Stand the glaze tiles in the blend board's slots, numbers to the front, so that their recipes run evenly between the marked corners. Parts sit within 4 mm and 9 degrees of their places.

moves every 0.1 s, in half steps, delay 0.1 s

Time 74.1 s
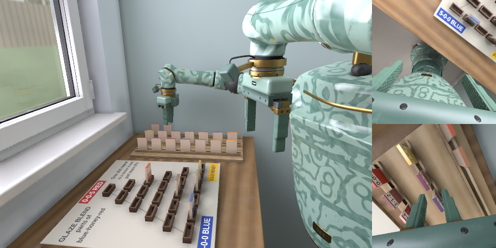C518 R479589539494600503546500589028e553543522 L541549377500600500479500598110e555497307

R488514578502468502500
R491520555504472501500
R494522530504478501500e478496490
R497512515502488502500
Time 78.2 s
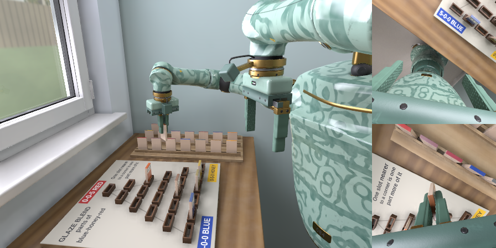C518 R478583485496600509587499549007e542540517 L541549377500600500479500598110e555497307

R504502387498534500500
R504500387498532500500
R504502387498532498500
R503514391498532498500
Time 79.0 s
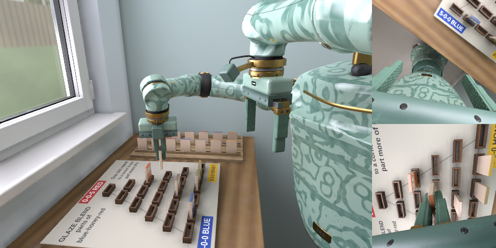C518 R480589439501599511600499501007e518540495 L540549377500600500479500598110e555497307

R503540493498522500500
R502520500498512500500
hold
hold
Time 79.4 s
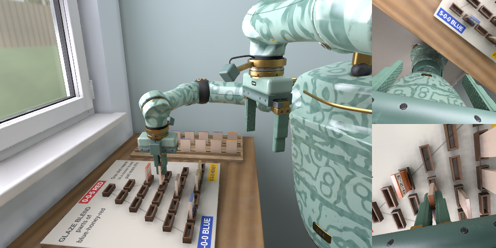C518 R480599436502600509599499485007e516545494 L541549377500600500479500598110e555497307

R503508503502500500500
R503518503504500499500
R501524504
R500526502
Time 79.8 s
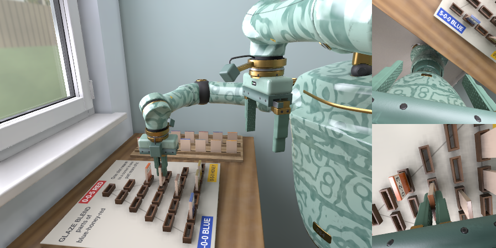C518 R480601437502599510599499485007e516546494 L541549377500600500479500598110e555497307

R502522500
R502518502500500500521
hold
hold
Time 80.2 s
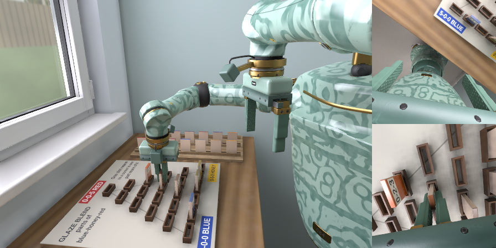C518 R481606437502599511599499485018e516548494 L540549377500600500479500598110e555497307

R500498500
R500496500
R500478500
R500456502
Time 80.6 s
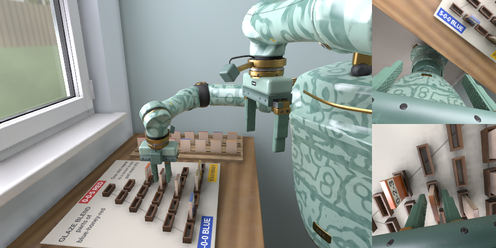C518 R480605437503599511599499485028e516548494 L540549377500600500479500598110e555497307

R501438514502492500500
R497428535504484499500
R492444567506474501500
R488468597508466500500
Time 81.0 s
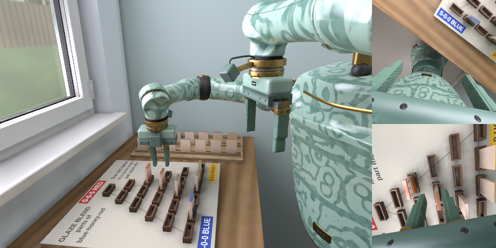C518 R479591445501599513600500496028e520540498 L541549377500600500479500598110e555497307

R485486610508464500500
R483494612509466502500
R483498614509464502500
R483498614511464502500
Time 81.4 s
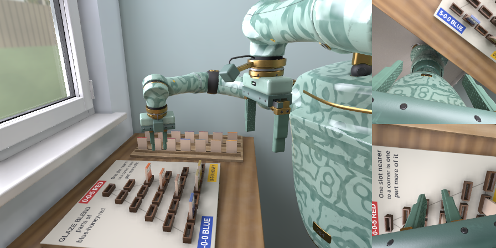C518 R476589466497598517598500520028e528539506 L540549377500600500479500598110e555497307

R483498612509464504500
R483500610509464504500
R483498612509464504500
R483498612509464504500
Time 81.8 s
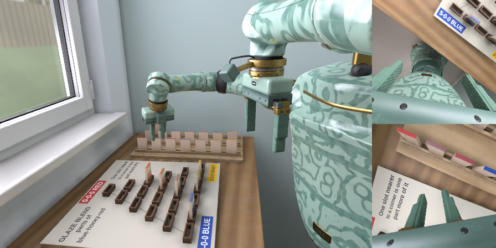C518 R472589494489597521587499549028e542541516 L541549377500600500479500598110e555497307

R483498610508464507500
R481498610508464507500
R481496610508464507500
R482498608508464507500
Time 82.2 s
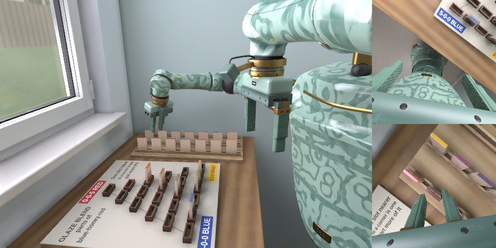C518 R468589515480596521573500568028e548542520 L541549377500600500479500598110e555497307

R482498608506464507500
R480498609506464507500
R480498609506464509500
R481500604506464509500
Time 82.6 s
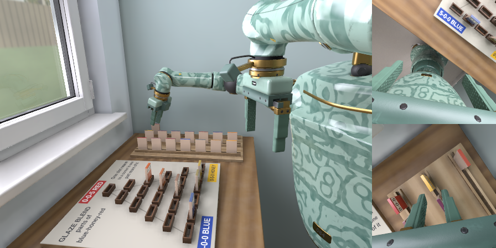C518 R464589539471594518551500586028e552543521 L541549377500600500479500598110e555497307

R483506594504464509500
R484512577504466509500
R487516554504470507500
R492520528503476505500
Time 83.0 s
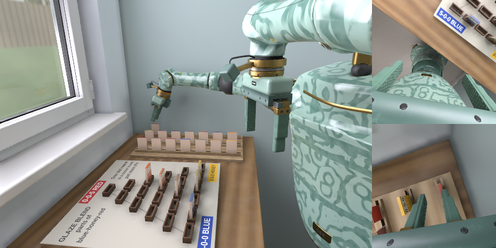C518 R461591558462592511527500596028e547543519 L541549377500600500479500598110e555497307

R496512511
R498502502500496502500
hold
hold
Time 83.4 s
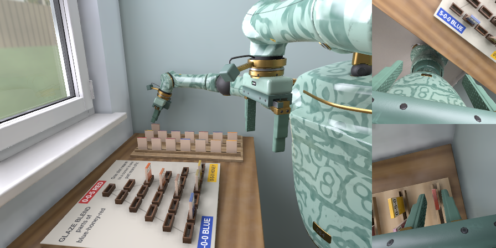C518 R460593561459591508519500598028e544543517 L541549377500600500479500598110e555497307

R500500500
hold
R500508500
R500526500502502500500
R500542502
